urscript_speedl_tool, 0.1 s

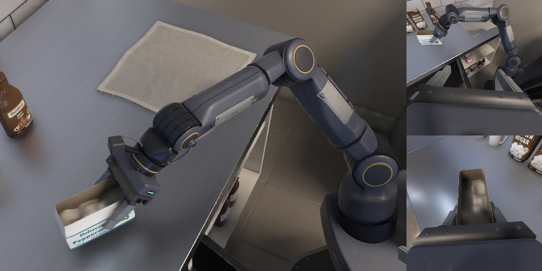R -192 788 446, -66 63 -41, -52 0 85, 65. L 233 605 247, -35 56 75, 92 4 39, 110. Camera 1732, 0 78 62, 100 -1 0

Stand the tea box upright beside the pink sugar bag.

speedl(in_tool([-0.156, -0.036, -0.163, -0.47, -0.04, 0.47]), a=5) # right
rq_move(110) # right
speedl(in_tool([0.000, 0.000, 0.000, 0.00, 0.00, 0.00]), a=5) # left
rq_move(0) # left
